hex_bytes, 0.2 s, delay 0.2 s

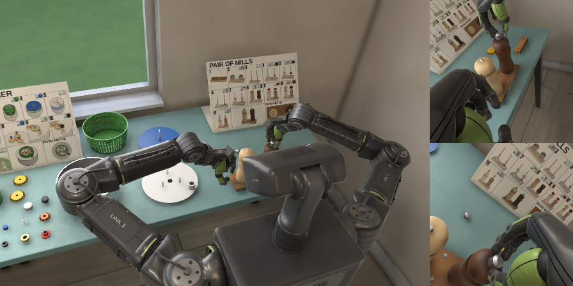R 265 893 1001, 1 100 0, -29 0 96, 18, tips 14 30 124, 24 63 125, 5 63 125, -10 41 58, -22 41 52. L 101 861 789, 35 92 -16, -41 0 -91, 13, tips 18 -27 107, 17 -67 108, 6 -44 74, -10 -40 66, -22 -39 59. Base. Camera 1079, 4 67 74, 100 -6 0

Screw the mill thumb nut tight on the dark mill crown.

7FD7FF7FA7F97EA385CE38008008008008008008008008008018048118047F78107FB7FD800800800800DDD800800800800800800800800800800800800800800800800800800
